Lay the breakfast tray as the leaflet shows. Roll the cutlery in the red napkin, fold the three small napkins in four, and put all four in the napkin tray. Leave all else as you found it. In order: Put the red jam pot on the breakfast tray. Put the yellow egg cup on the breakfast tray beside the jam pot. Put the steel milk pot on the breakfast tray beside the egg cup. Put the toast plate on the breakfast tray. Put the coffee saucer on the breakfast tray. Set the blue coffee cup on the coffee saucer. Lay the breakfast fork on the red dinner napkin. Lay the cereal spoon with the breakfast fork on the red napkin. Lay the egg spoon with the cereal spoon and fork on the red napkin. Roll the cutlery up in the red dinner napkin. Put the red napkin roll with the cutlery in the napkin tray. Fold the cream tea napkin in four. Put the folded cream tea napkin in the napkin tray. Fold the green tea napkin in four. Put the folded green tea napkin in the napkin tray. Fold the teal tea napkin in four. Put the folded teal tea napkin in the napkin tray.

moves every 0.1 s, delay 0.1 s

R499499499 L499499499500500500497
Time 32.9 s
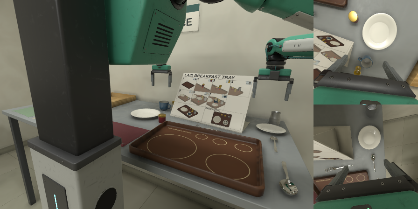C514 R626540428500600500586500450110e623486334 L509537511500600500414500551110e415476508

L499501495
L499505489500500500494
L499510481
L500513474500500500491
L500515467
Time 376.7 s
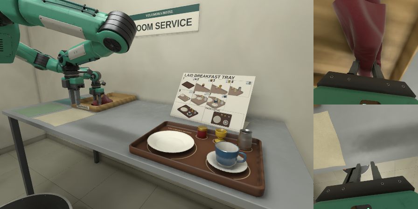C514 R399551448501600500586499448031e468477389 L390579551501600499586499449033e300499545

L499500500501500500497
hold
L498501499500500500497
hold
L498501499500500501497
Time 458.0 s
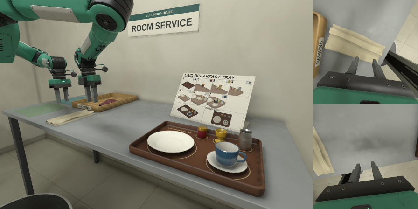C514 R417548447506600497586493449033e469467382 L366556484506599492475493403042e292496550

R462505508497500496497 L508501515495483497500
R462504509498500496500 L508500516495483497495
R463504509498500496500 L508500515495483496500
R463505509497500496500 L508501516495483496500
R463505509497500496500 L508501516495483497500
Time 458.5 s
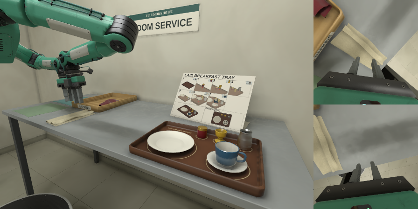C514 R398551452513599492585485449030e467481411 L371557492515598485505484401037e284500551

R463504509498500496500 L508500516495483497495
R463505509498500496500 L509500516495482497500
R464506509498500496497 L509500516495483497500
R466508509497500495500e471517550 L508502515495483497500
R468510509496499494500e469506556 L508504514495483496497
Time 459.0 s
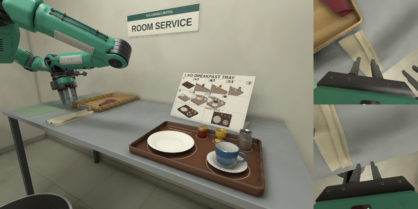C514 R379554458520597488583476450027e454494438 L376558501525595482534474410032e277503549

R471512510495500492500e466496561 L507507512492484496500
R475513509494500490500e461491560 L507509510490486495500
R477515509494500489500e458489556 L507511508489487495500
R479516509494500489497e456489550 L506512506489487495497
R481516508494500489497e456491543 L506513506489486495500
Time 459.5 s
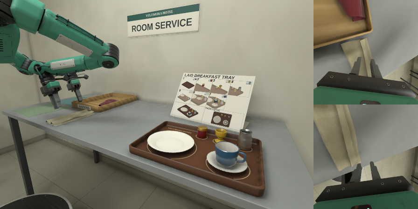C514 R366562463537591479578457454027e433491469 L381563507537589475554457428026e270510546

R482514508494500491500e459494533 L507513506489487495500
R484513507495500492500e464501523 L507513506489488495500
R486511506495500493500e470507514 L507511506490489496500
R489510504496500494500e475506510 L505509504492490497500
R490508503497500495500e478502510 L505507504494492497500
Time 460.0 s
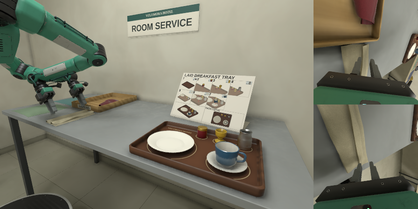C514 R357569468551580469569440459024e415491481 L384570511551580467564440453026e264517541

R493506502498500496500e483501508 L503505502495494498500
R495504501499500497500 L502504502497496498500
R497501500
R499500500 L501500499500499500500
hold
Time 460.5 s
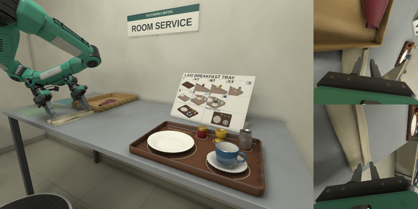C514 R354571469555577467566436461024e409492484 L385572512555577467566436461026e263519539

L500499498500500500500
hold
hold
L501499498
R501499498
